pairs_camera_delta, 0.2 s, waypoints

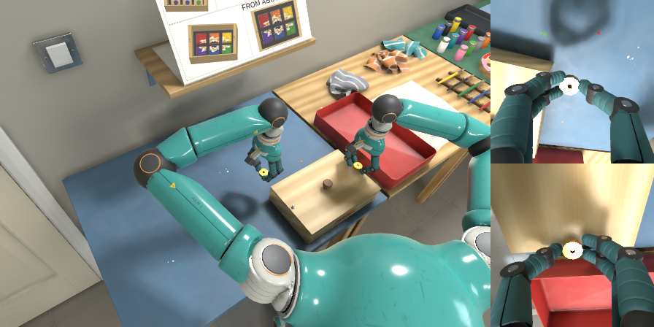R 347 5 1011, -3 61 79, -56 -67 49, 25, tips 0 -22 145, 12 21 147, -12 21 147. L 51 22 960, -6 60 80, -72 -58 39, 17, tips 0 16 145, 12 -17 146, -12 -19 146. Base. Camera 862, 3 -63 -78

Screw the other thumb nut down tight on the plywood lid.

R: position x=+0 y=+0 z=+0 grip=-1 thumb thumb_x=+0 thumb_y=-1 thumb_z=+0 index index_x=+0 index_y=+0 index_z=+0 middle middle_x=+0 middle_y=+0 middle_z=+0 | L: position x=+37 y=+30 z=-35 rotation rx=-1.8 ry=+0.8 rz=-0.7 grip=-14 thumb thumb_x=+0 thumb_y=-9 thumb_z=-4 index index_x=+0 index_y=+9 index_z=-3 middle middle_x=+0 middle_y=+7 middle_z=-3 | base forward=+0 left=+0 turn_left=+0.0
